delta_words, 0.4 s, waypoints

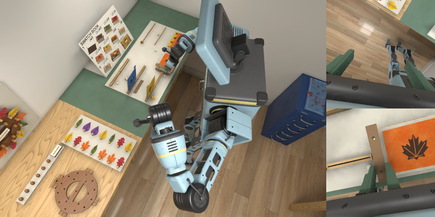R 105 1245 961, -24 96 12, 43 -1 90, 21. L 31 891 327, 0 100 0, 16 0 99, 110. Base. Camera 2120, 5 89 45, 100 -6 0

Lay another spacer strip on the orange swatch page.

R down 17 tipaway 0 close 21 L right 0 B500500500
